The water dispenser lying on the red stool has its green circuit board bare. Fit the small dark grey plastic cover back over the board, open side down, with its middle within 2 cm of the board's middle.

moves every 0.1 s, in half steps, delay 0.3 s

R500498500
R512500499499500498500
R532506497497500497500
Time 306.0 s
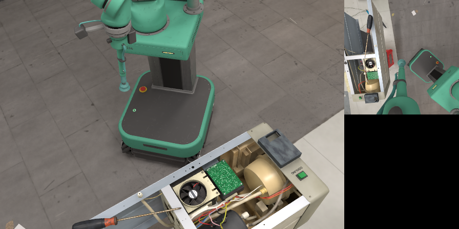C553 R447678414488599496444497583040e455577510

R560512493495500495500
R586516488494500493500
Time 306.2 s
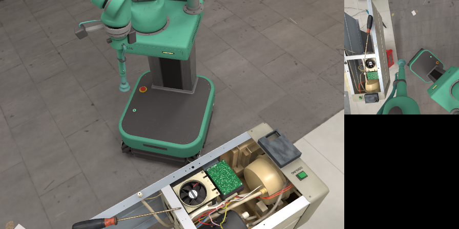C553 R448679414489599496444497583040e455577510

R599520484493500491500
R603524483493498490500
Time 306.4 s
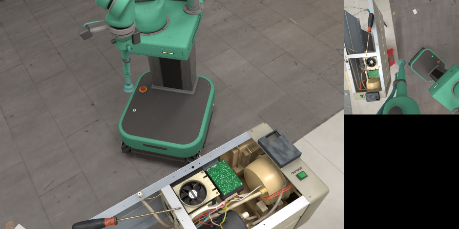C553 R454680413490599494444499583040e457577510

R604526485493498490500
R602528485492500488500
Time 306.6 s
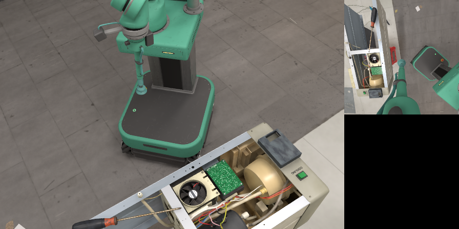C553 R465682412493599492444502583040e459578509

R601528483490500488500
R599530484491500490500
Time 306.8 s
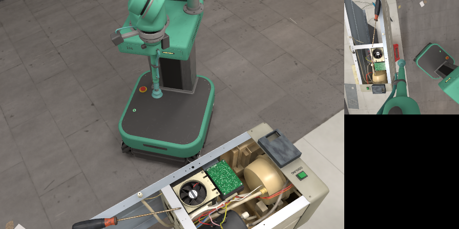C553 R476685410496599490443506582040e462579507

R600532486493498490500
R600532486492498488500
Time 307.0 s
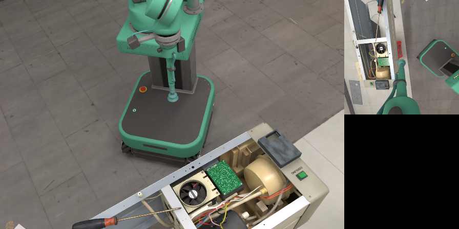C553 R487689408500599487444511582040e464580505

R598534485492500488500
R598536485492500488500
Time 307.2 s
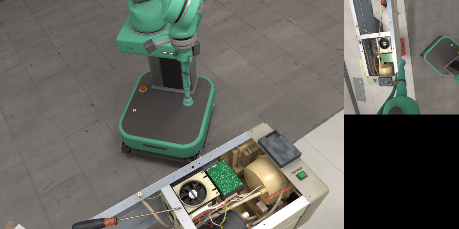C553 R496692407502599485444514582040e466581504

R598536485490498488500
R598538485491498490500
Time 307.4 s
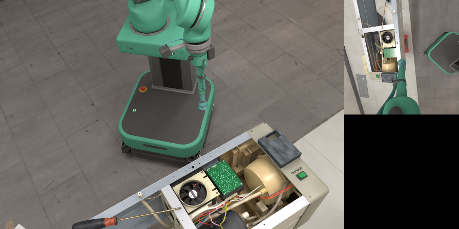C553 R510696404506598482444519581040e471583500

R596540487493500490500
R596542485490500488500
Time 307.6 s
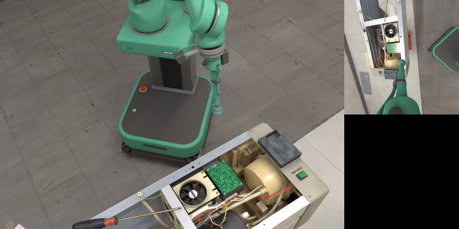C553 R520701402510597479445523580040e475586498

R594544486490500488500
R592548486493498490500
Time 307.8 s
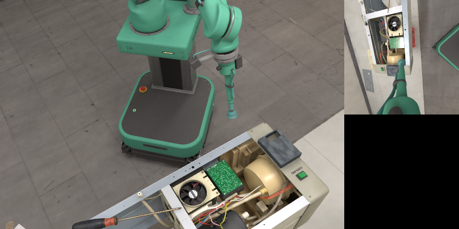C553 R531705401513596477445527579040e480589494

R592550486493498490500
R590552487490500488500
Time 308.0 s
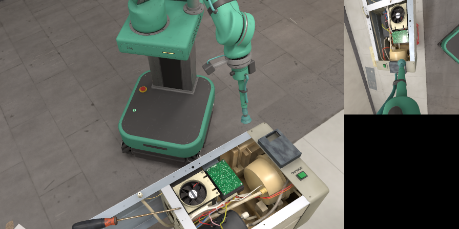C553 R542710399516595473447531579040e485592492

R574546489491500490500
R552538493493498491500
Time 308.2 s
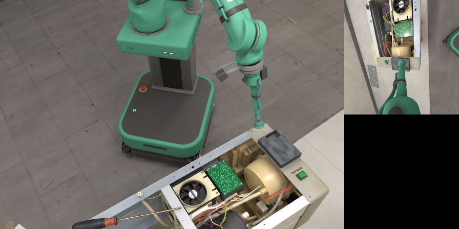C553 R552716397519594472447534577040e490597488

R530522496
hold
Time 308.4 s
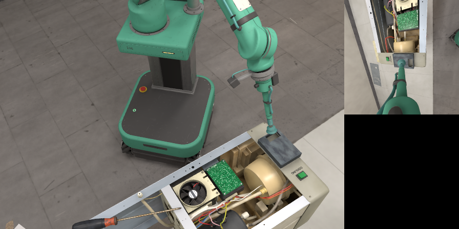C553 R561722396522592469448538576040e495601486

hold
hold
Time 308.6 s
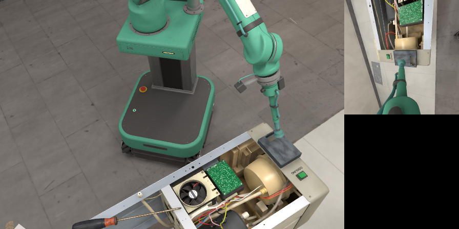C553 R565725395524592468448540576040e497604485

hold
hold
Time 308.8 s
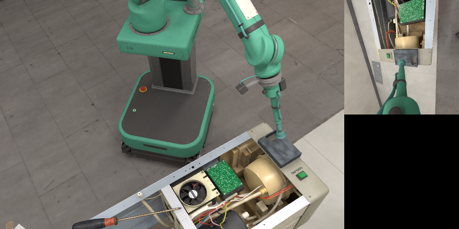C553 R565725395525591468449541575040e497604485

hold
hold
R496496501
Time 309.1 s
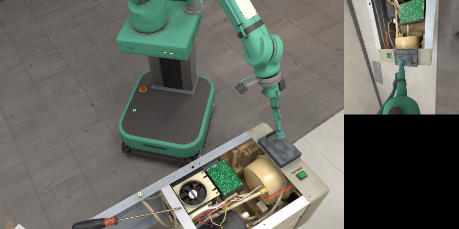C553 R565725395525591468449541575040e497604485

hold
R499496502
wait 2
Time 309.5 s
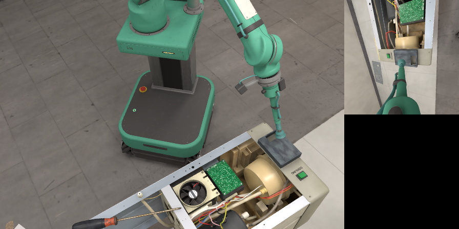C553 R565725395525591467449541575040e496603485

R500508500508500506500
R503520497518500513460
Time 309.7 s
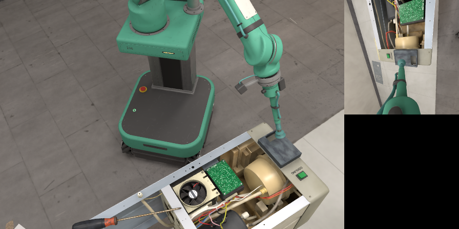C553 R565725395525591468449541575040e496603485

R505530495524500518500
R505532495526500519500
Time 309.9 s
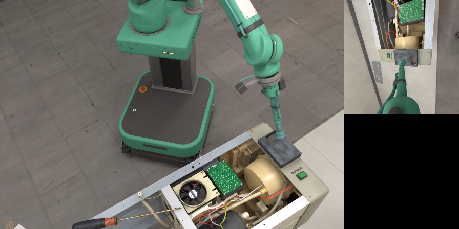C553 R565725395523592470448538576040e497604484

R503530497526500519500
R501530498524500518500
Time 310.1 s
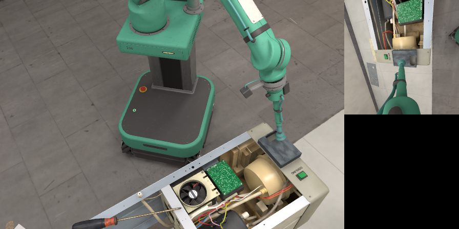C553 R566729395517596478446527579040e501610479

R500528500519500515500
R499526502513500511500
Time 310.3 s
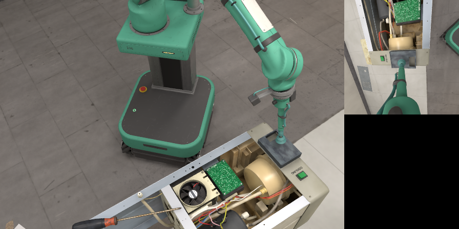C553 R566733394509599488444515581000e505618473

R499520502508502506500
R499516502
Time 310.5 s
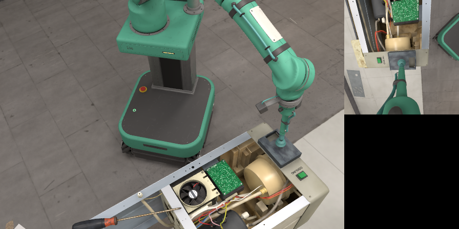C553 R566736394503600496443505582000e509627469

R499510502500500500500
Re500514500
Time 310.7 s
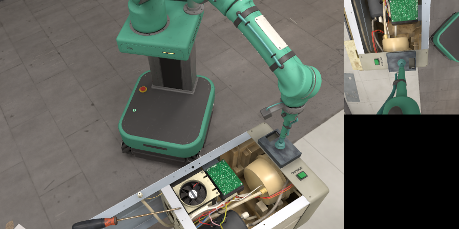C553 R566739394500600499444501583000e510632467

R500500500
R498490501
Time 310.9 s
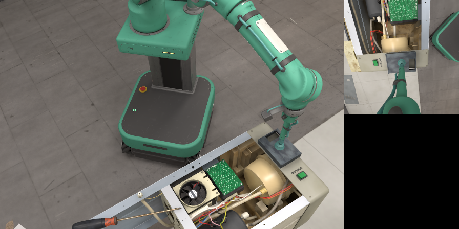C553 R566740394500600499444501583000e511633467

R498476501
R498460499
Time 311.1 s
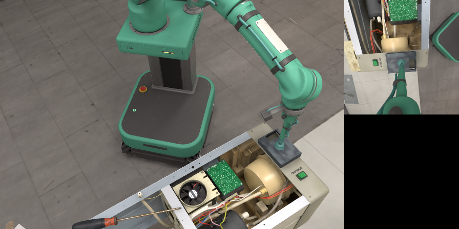C553 R566740394500600499444500583000e511633467

R493456496502500499500
R486460494
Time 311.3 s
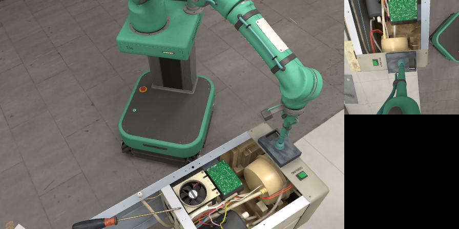C553 R566737394500600499444501583000e510631467

R486470494
R491486496
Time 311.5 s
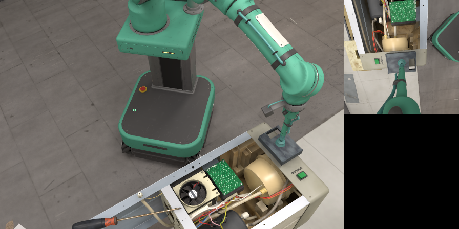C553 R566733394500600499444501583000e510630468

hold
hold
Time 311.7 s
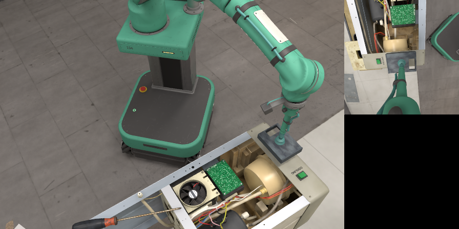C553 R564729393500600500444500583000e508628468

hold
hold
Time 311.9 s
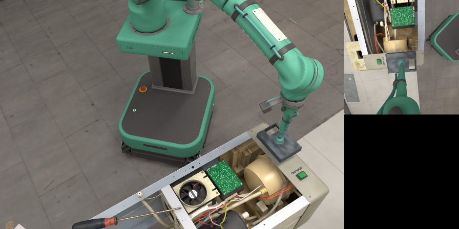C553 R564729393500600500444500583000e508628468

hold
hold
R499500498
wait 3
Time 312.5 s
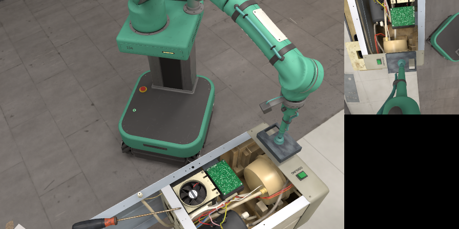C553 R564729393500600500444500583000e508628468

R478498490
R453498480
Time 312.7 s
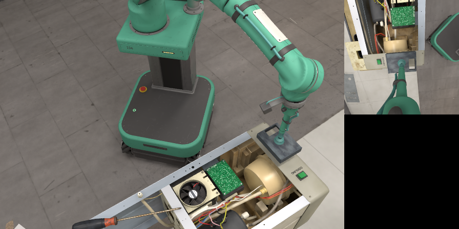C553 R564729393500600500444500583000e508628468

R427498469
R410498461
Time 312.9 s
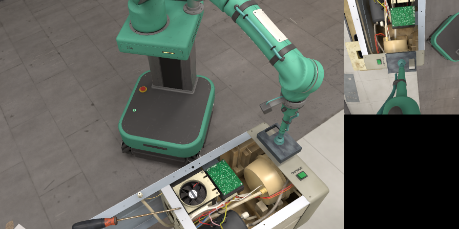C553 R562729392500600500444500583000e508628467

R401500458
R401500458
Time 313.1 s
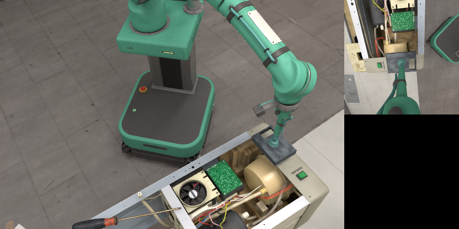C553 R555729389500600500444500583000e504626466

R402502457
R405508461
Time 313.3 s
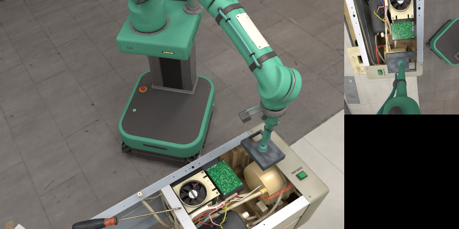C553 R544730385500600500444500583000e498624464

R417524465
R433540471
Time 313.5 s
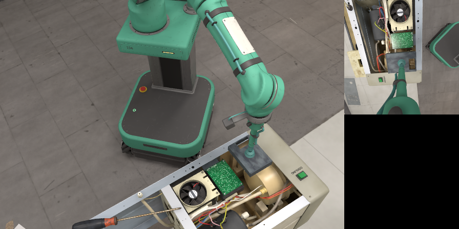C553 R534730380501600500444500583000e493623462

R460550482
R483548492
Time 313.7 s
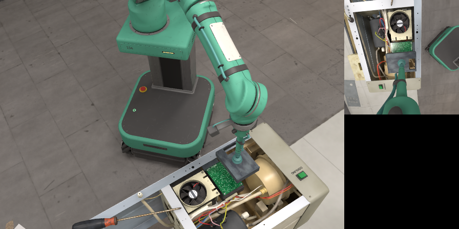C553 R525732376501600500444500583000e489623460

R495540497
R498528499
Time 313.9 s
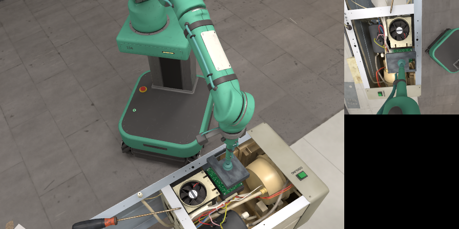C553 R520738374500600500444500583000e487626458

R500516500
hold
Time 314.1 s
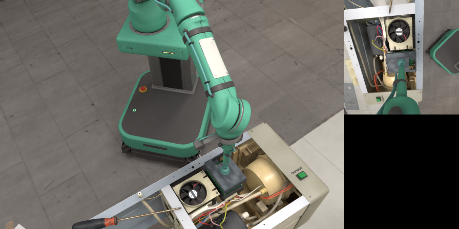C553 R519742374500600500444500583000e487628457

hold
R498498499
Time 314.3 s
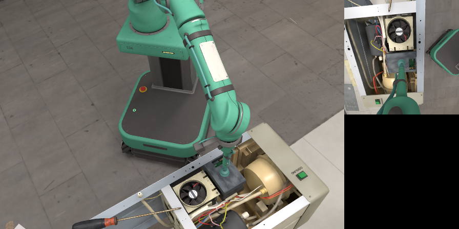C553 R519744374500600500444500583000e487629456

hold
hold
hold
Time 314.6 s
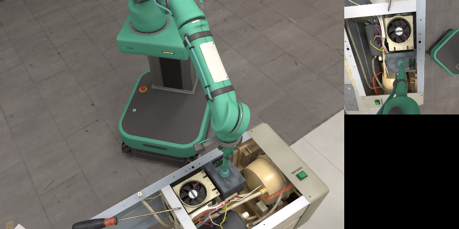C553 R519744374500600500444500583000e487629456

R498502501
R498506501
R498510501
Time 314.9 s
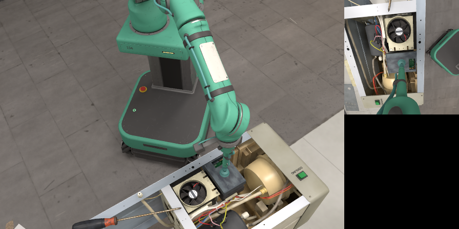C553 R519744374500600500444500583000e487629456

R498512499
R498514499
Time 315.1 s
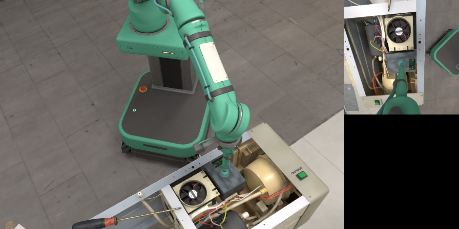C553 R519745374500600500444500583000e487630456

R498514499
R498514501499498498500
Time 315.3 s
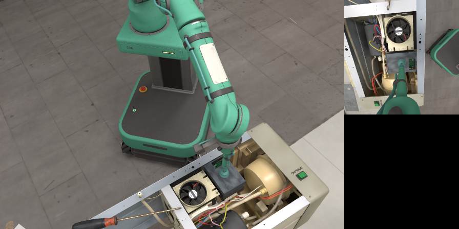C553 R519747374500600500444500583000e487630456

R500514500
R499512498
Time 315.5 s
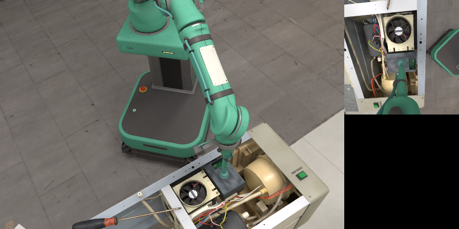C553 R519748374500600500444500583000e487631455

R499510498
R498506501
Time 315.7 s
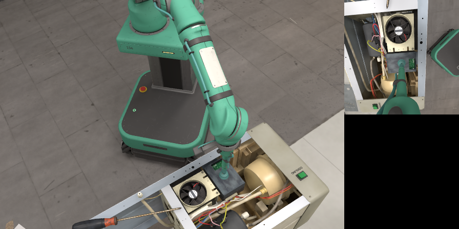C553 R519750374500600500443501582000e487632455

Re501512502
hold
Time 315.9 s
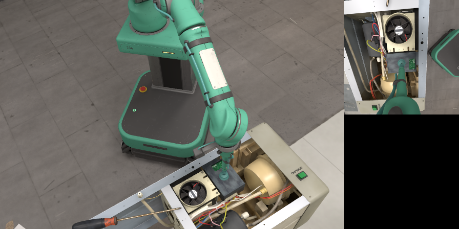C553 R519751374500600500443501582000e488632455

hold
R498504501500500500530
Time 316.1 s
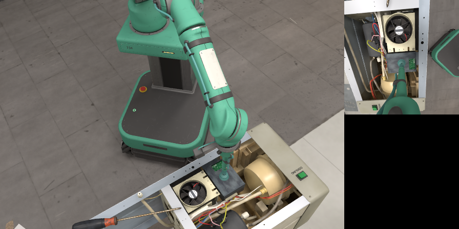C553 R519751374500600499443501582000e487633455

R498500501
hold
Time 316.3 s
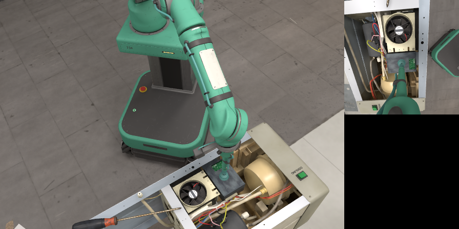C553 R519751374500600499443501582000e487633455

R498498501
hold
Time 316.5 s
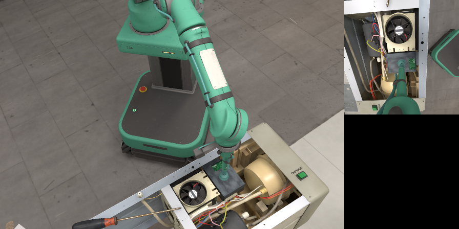C553 R519751374500600499443501582000e488633455

R499492502
R499480502
